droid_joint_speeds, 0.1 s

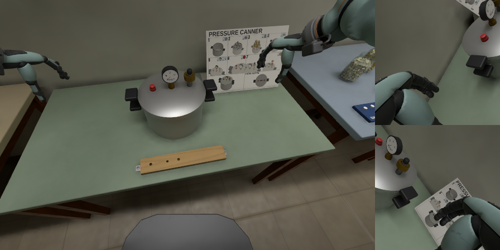R joints 75 78 -41 112 107 -87 56, 527 -234 322, 1 1 -100, 92 39 1, 60, tips 13 3 105, 18 75 106, 4 76 106. L joints 93 108 -74 119 110 -65 46, 476 359 313, 0 0 -100, -98 17 0, 76, tips 13 5 105, 18 -84 105, 3 -84 105. Torso joints 207. Base. Head 0 45. Camera 162 0 577, 58 0 -82, 0 -100 0

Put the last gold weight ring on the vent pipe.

[-0.35, 0.70, 0.22, 0.18, 0.19, 0.27, -0.08, 0.25, 0.000, 0.000, 0.000, 0.000, 0.000, 0.000, 0.000, 0.000, 0.000, 0.00, -0.01, 0.00, -0.01, 0.00, 0.00, 0.00, 0.05, 0.000, 0.000, 0.000, 0.000, 0.000, 0.000, 0.000, 0.000, 0.000, -0.001, 0.000, 0.000, 0.00, 0.00, 0.00]
